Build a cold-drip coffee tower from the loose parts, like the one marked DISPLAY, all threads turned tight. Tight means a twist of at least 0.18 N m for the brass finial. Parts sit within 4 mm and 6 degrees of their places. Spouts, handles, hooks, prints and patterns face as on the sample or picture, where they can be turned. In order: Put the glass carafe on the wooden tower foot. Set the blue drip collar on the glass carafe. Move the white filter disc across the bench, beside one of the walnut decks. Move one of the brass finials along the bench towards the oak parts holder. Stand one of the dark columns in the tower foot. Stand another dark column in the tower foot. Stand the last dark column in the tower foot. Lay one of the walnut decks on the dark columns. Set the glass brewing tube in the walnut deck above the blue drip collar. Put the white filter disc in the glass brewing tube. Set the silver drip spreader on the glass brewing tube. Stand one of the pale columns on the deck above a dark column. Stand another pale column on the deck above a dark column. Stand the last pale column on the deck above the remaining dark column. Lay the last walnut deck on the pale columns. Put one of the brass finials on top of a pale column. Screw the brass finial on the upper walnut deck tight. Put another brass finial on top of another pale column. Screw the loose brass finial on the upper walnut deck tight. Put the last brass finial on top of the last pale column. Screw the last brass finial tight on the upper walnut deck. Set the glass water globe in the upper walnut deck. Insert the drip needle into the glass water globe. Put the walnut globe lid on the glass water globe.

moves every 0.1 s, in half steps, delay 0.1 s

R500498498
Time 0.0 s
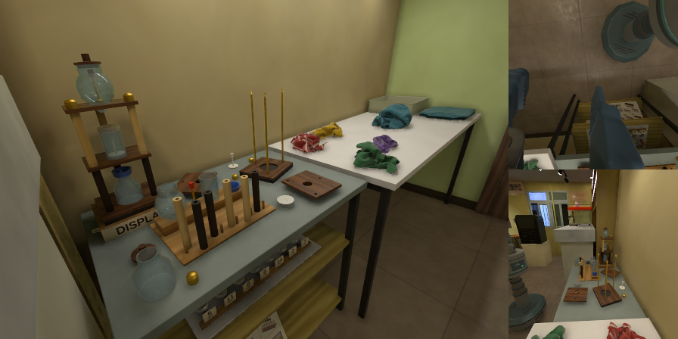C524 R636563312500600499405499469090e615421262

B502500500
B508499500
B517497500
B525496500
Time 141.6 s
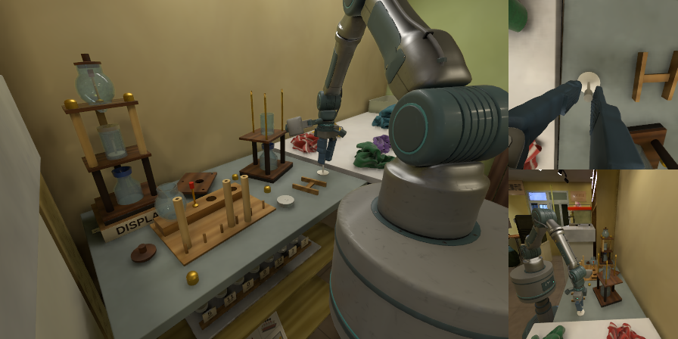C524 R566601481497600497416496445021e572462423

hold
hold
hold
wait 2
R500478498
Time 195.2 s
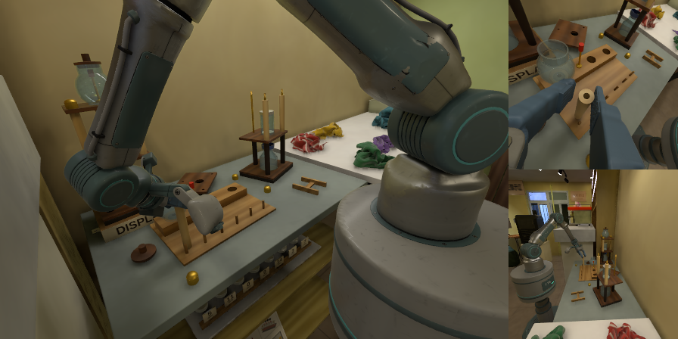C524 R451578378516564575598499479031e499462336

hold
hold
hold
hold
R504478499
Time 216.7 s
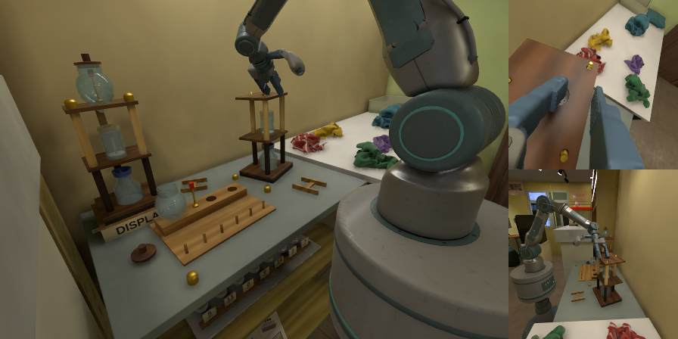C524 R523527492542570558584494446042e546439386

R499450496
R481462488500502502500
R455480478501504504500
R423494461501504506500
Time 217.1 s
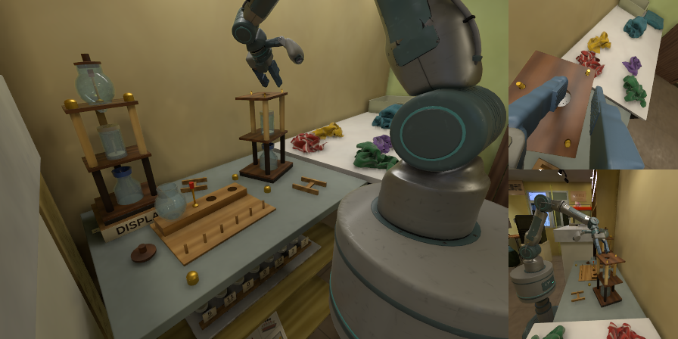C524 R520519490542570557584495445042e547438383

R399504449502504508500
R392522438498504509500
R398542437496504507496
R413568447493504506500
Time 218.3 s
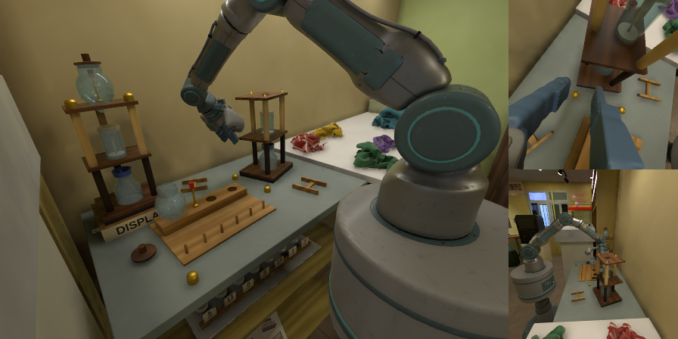C524 R476572472539581544577497436038e514464394

R482618509496504509500
R493598512496502507500
R501574512497502505500
R504544509499502504500
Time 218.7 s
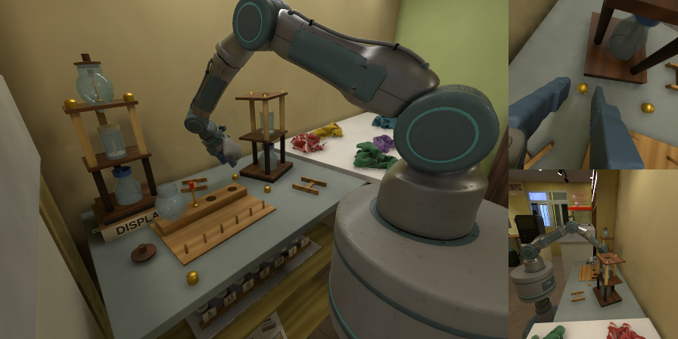C524 R473596475537584540575498434038e506480401

R505524505
hold
R504500501
hold
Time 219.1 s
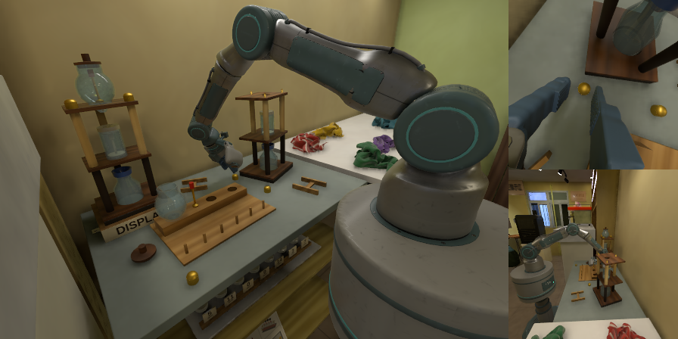C524 R473602476536584539574499433038e505484404

hold
hold
R508512506
R515526513
R519538518
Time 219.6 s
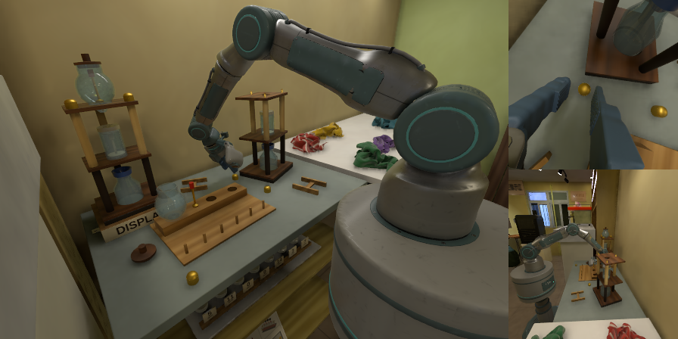C524 R473602476536585539575499433038e505485404

R519536518
R515528513
R510516508500500502496
R503504505
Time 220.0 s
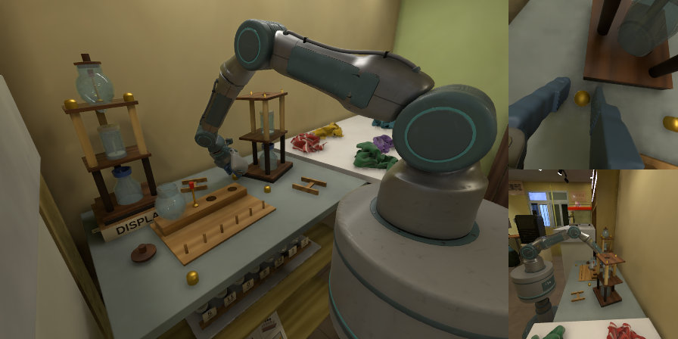C524 R477611480536585539574499433038e506490408

R499498504
hold
hold
hold
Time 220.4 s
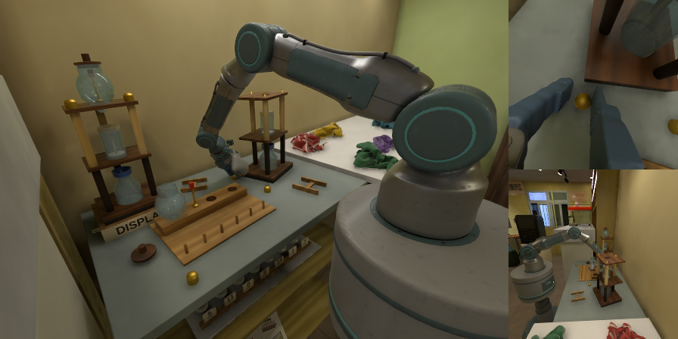C524 R477612481536585539574500433034e506491409

R502498500500500500479
hold
hold
hold
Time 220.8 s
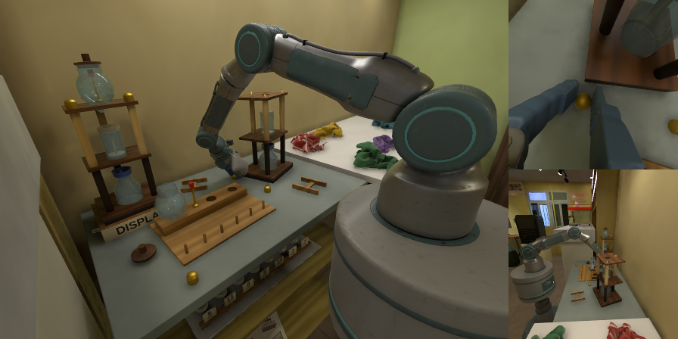C524 R477612481536585539574499433025e506492409

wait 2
R503478497
R503458497500498500500
R505428497498492500500
R508410492496486501500
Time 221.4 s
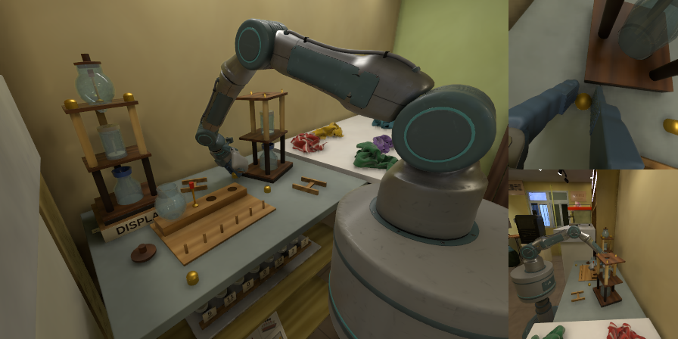C524 R477608481535585540575500434025e507488408

R514388488496478501500
R518374483496474499500
R521368478496474499500
R525370475498474499500
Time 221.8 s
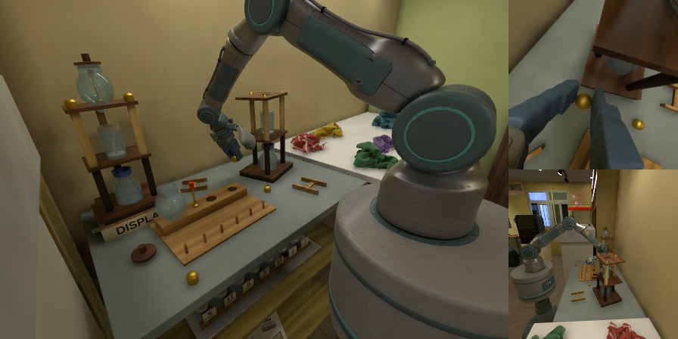C524 R478589480530586542583498444025e515469401

R527370475498472500500
R529370474498472500500
R533372475498472500500
R535374477498470500500
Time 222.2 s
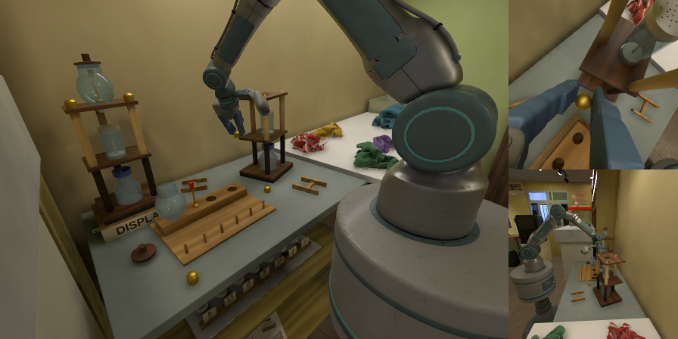C524 R484559474519587546594498465025e529449389

R541374482500468502500
R549380490502470501500
R561396506502472501500
R569416522504474501500
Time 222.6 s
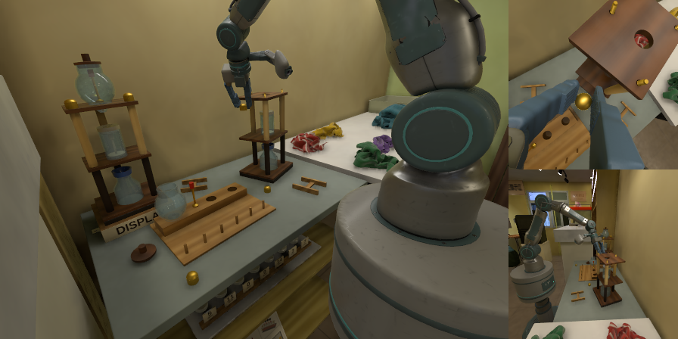C524 R491536470508587548599499485025e547435376

R570436532504478499500
R566452533504480499500
R547468525504482499500
R531480515504486499500
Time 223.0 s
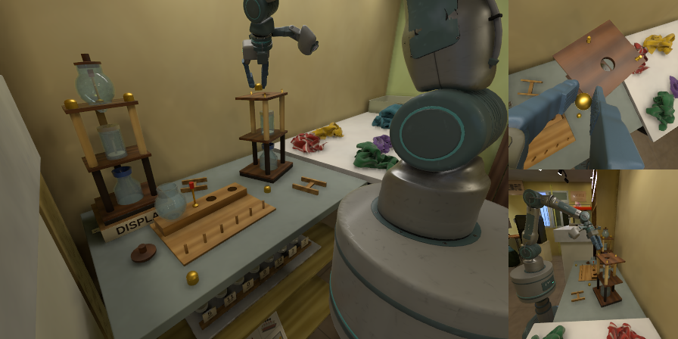C524 R505520475498586550600500504025e559430369

R514490507504492499500
hold
R501498498
hold
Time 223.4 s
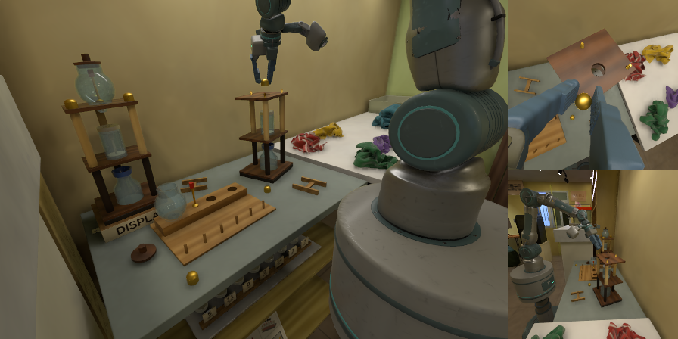C524 R510516479494585552599499513025e561430368

hold
R502506501
R501516506
R500520508
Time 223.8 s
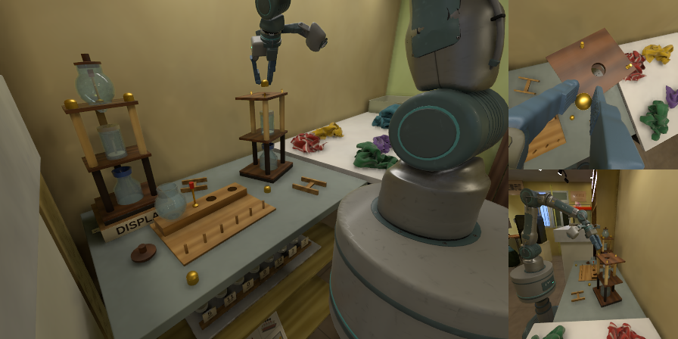C524 R510517479494585552599499513025e561430368

R499516506500500502500
R502512501
R501508498
R501502498
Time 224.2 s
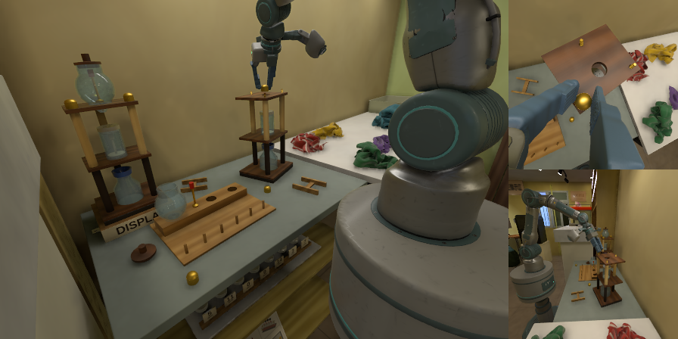C524 R510522480493585552599500513025e560431371

hold
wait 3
R501498498
R500500500
R500502500
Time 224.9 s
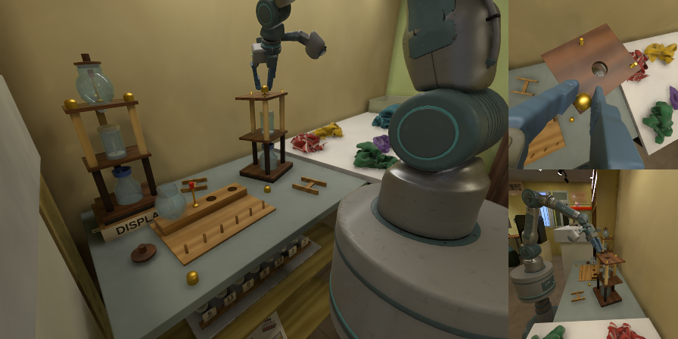C524 R510522480493585552599500513025e560431371

R501504498
R503506497
R501506498
R501506498
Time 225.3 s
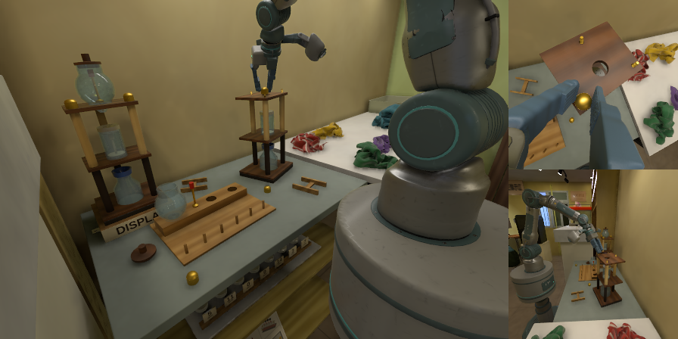C524 R510524480493585552599500513025e560431371

R501504498
R501504498
R501506498
R501498498
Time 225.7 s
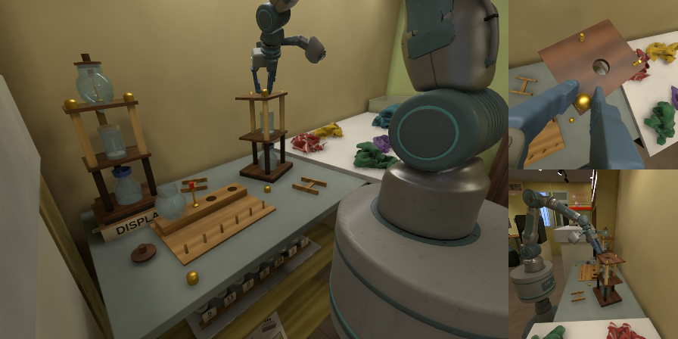C524 R510525480494585552599500513025e559431372

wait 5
R502498500500500500512
hold
hold
hold
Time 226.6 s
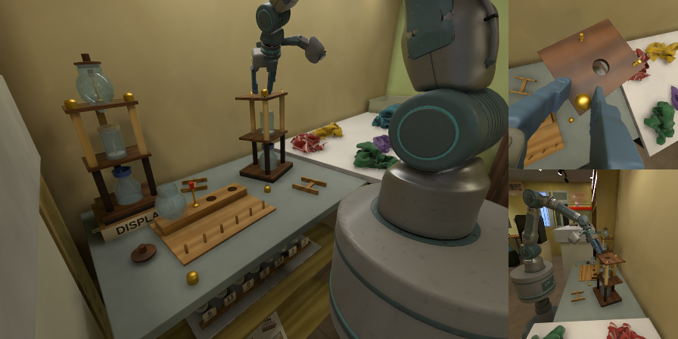C524 R510525481494585552599500513037e559431372

hold
R503492497498500500500
R505488497494498499500
R507492494478494495500
R506500490459490492500
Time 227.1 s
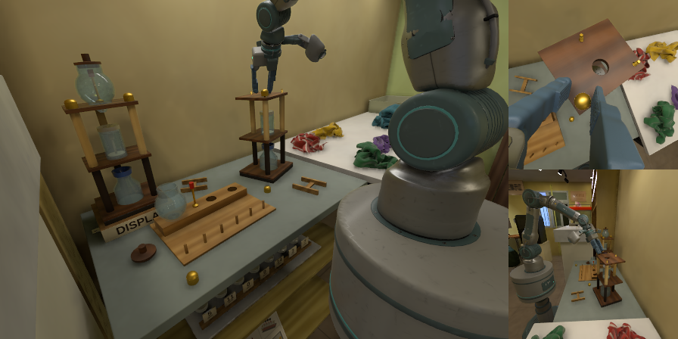C524 R510524480493586550599500513037e560431372

R503506489446488489500
R502508485439486488500
R502508485449488492500
R503508487464492495500
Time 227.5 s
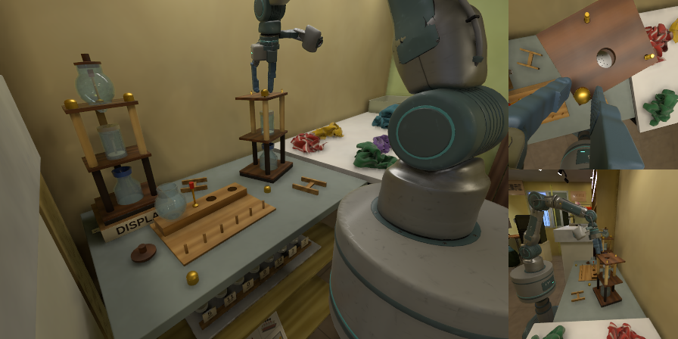C524 R511525478498599516598498522037e555437386

R504508491481496497500
R503512495493498498493
R499510496
R495502495500500500485
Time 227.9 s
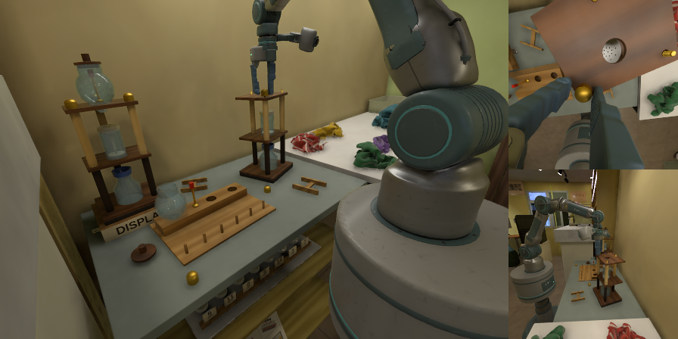C524 R511528477501600499597500526036e552442394

hold
R500498498
hold
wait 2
R501498496500528502500
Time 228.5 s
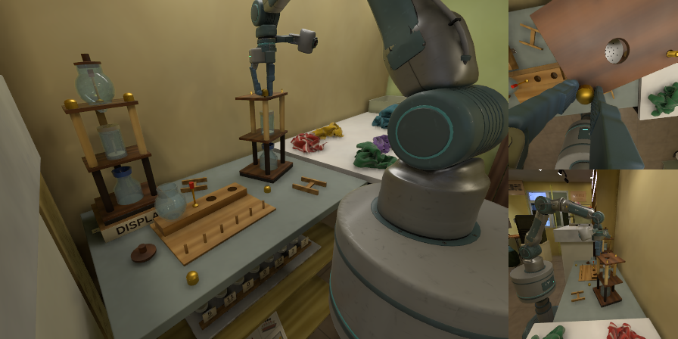C524 R510528477501600499597499526026e551442394

R500498492500560502500
R500498490500586500500
R499498488500596500500
R498498490500580500500
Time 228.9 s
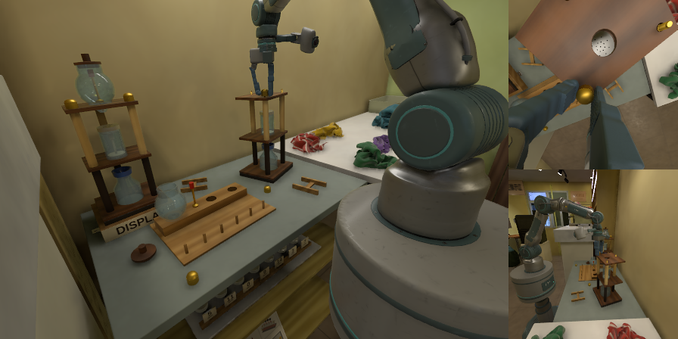C524 R510528475501600499599499488026e552441393

R499498494500554500500
R499498494499540502500
R497498497500536502500
R497498497500536500500
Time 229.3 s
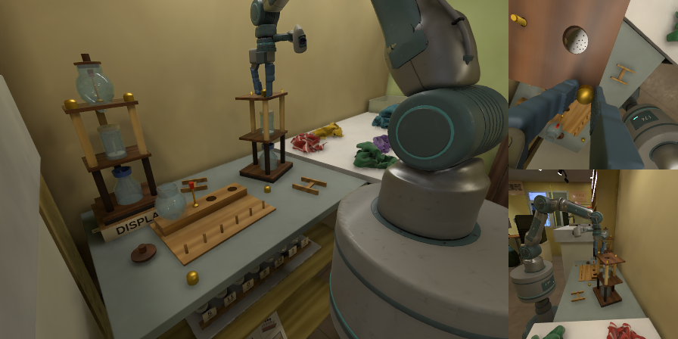C524 R510528474501600500583499444026e552441392

R497498497500542500500
R495498495500568500500
R492498494500594500500
R490498494500608502500
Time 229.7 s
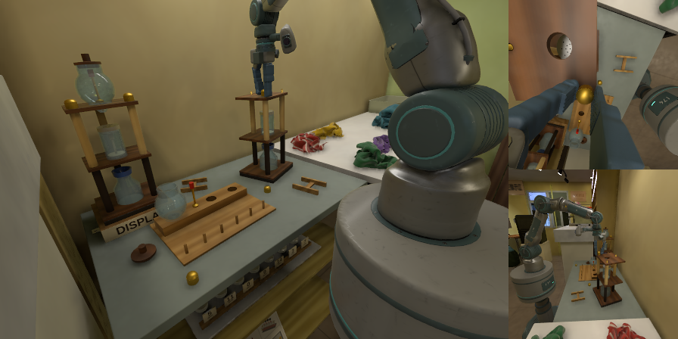C524 R509528473501600499557499418026e551441392

R491498496500606502500
R494498499500580502500
R496498499500552502500
R498498500500540502500
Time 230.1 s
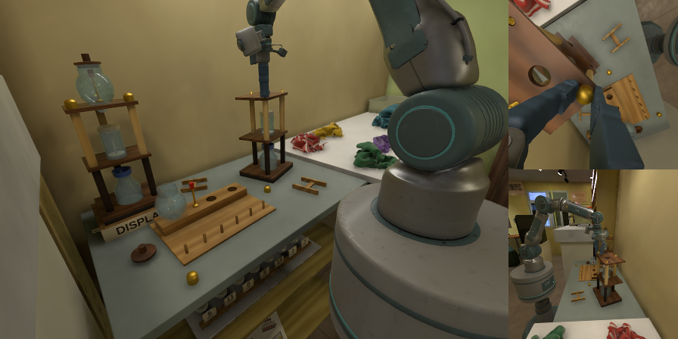C524 R507528473501600499489499401026e551441392

R498498500500538500500
R498498500500536500500
R498498500502540500500
R497498503502568501500
